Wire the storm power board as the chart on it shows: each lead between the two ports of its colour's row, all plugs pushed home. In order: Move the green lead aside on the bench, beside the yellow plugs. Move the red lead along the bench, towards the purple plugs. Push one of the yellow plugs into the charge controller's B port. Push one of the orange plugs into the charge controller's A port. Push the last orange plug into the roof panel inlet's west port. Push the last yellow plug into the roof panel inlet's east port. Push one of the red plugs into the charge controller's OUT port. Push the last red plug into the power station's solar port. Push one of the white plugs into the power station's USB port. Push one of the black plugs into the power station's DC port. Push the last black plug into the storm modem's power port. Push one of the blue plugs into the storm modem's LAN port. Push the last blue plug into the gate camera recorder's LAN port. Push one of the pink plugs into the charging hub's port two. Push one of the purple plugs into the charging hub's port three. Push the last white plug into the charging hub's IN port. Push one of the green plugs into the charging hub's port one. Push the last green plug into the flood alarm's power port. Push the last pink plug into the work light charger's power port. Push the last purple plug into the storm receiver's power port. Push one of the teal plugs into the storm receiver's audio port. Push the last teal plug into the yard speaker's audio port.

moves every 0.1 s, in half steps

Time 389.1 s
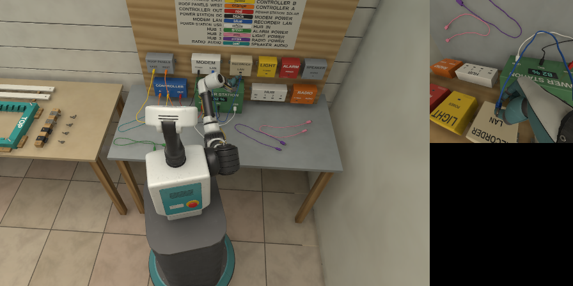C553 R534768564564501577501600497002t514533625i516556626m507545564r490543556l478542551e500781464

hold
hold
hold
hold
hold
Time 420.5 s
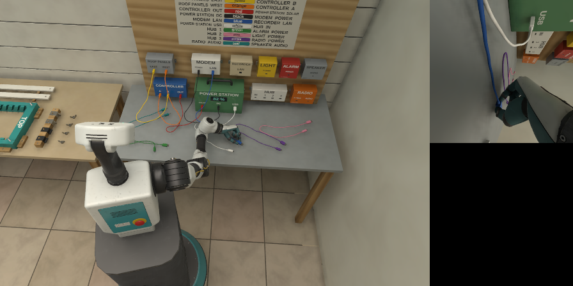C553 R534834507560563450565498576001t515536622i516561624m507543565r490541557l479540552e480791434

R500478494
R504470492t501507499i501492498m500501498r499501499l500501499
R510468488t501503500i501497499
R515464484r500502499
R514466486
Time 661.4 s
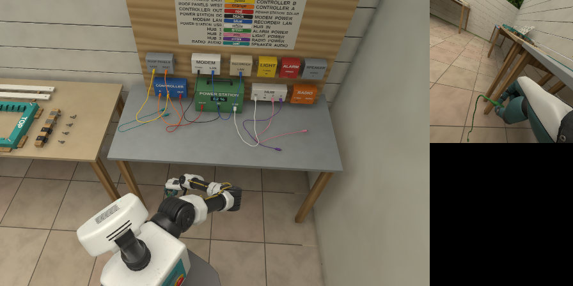C553 R437868439471595491410476537000t515538623i516556625m507545563r490543556l478542551e516779390

R446456494507488507500
R443452494509486508500
R435442491509484511500
R426432486510482512500
R417420481512480514500
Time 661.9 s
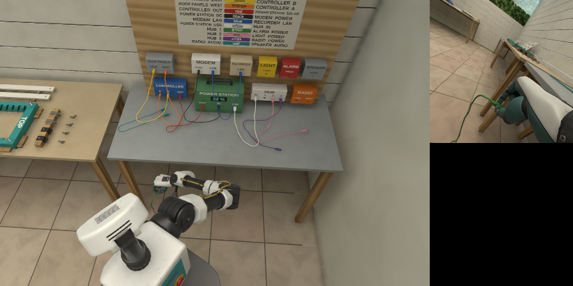C553 R422855437464593494409466523000t515538623i516556625m507545563r490543556l478542551e514779392

R414414478513478515500
R414408475512480517500
R417408475509482517500
R420406472506482514500
R420404472505482515500
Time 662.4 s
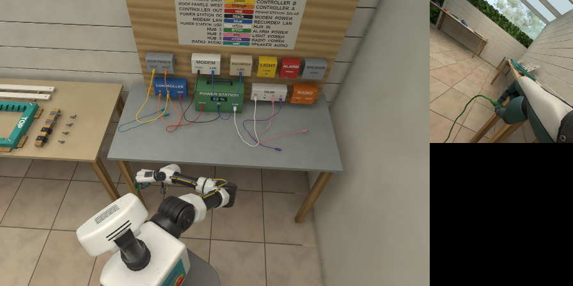C553 R401834432453588495412454504000t515538623i516556625m507545563r490543556l478542551e510780395

R424402470503484517500
R428402472502486515500
R432400470501486514500
R432398470499486516500
R435398467499486516500
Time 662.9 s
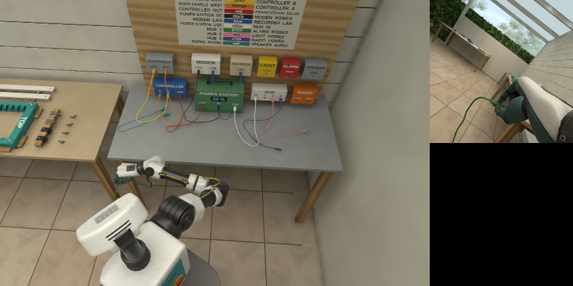C553 R383809425443582490419442492000t515538623i516556625m507545563r490543556l478542551e501783398

R439398468499488516500
R442398468499490516500
R445396468498490517500
R446394467498488517500t503512496i502487495
R449394467498490517500
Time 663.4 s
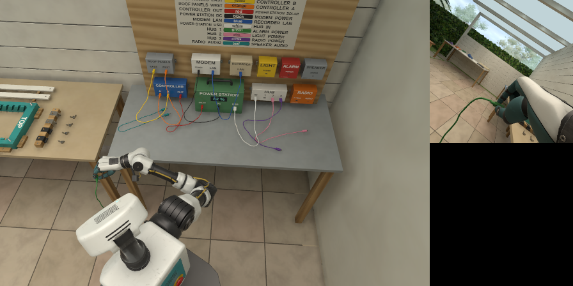C553 R369786418435574484427433486000t514538623i516556625m507545563r490543556l478542551e486788400

R449392467498490517500
R453392465496490516500
R453388465496490516500
R456390465496490516500
R459388465498490517500
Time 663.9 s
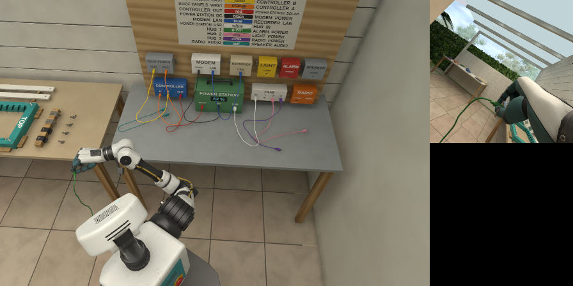C553 R357759409427564476439423482000t515537623i516556625m507545563r490543556l478542551e465790400

R460388463498492517500
R462388462496492516500
R465388462496490516500
R466386460496490516500
R467386462496492516500
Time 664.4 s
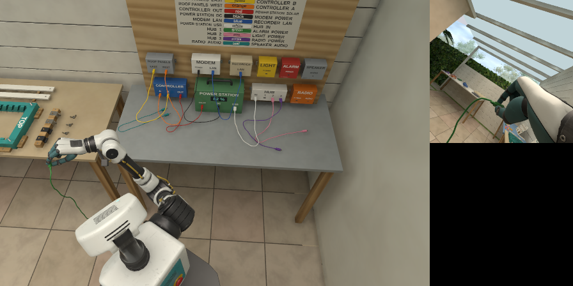C553 R347732401421553468451415479000t515537623i516556625m507545563r490543556l478542551e440786398

R469384460496492516500
R470386459496492516500
R471386457495492514500
R473386456496492513500
R474384454496492513500
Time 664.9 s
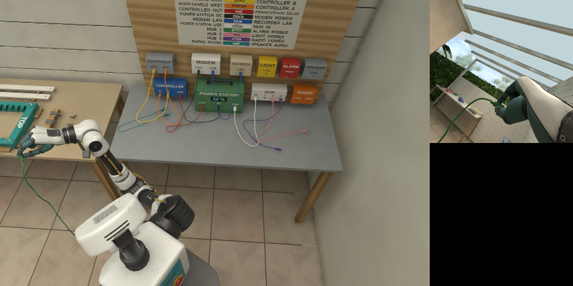C553 R339703391418542460464409480000t515537623i516556625m507545563r490543556l478542551e416772393

R476386453496492513500
R477390451496494510500
R480396451498496509500
R483404451499496507500
R487412452499494507500t504512496
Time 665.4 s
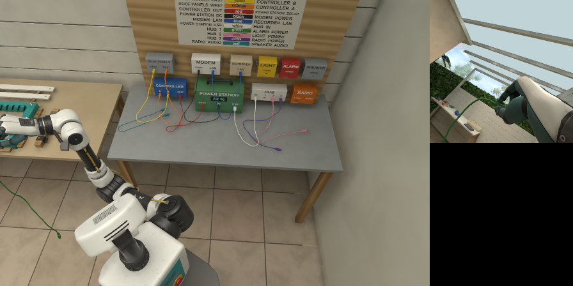C553 R332674379418533454474406480000t515537623i516556625m507545563r490543556l478542551e400754385

R490424455499496507500
R493436461499496504500
R493442463500498503500
R493444463500498503500
R493450466
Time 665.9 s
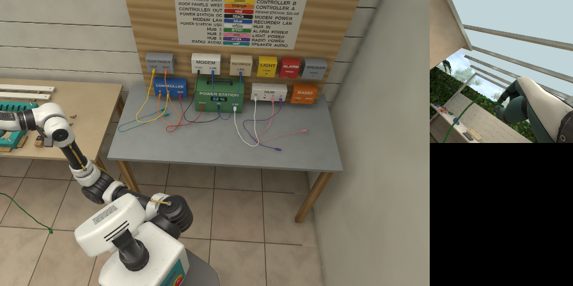C553 R330658369418530451478405479000t516537624i516556625m507545563r490543556l478542551e393741380

R493458472500500503500
R496466478500500503500
R498476485
R500486492
R500492494
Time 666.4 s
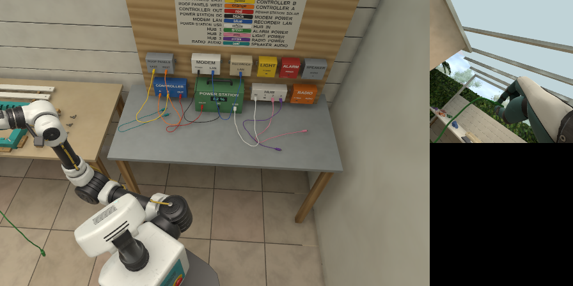C553 R329651365418529451479404479000t516537624i516556625m507545563r490543556l478542551e391735377

hold
hold
hold
hold
R503498494
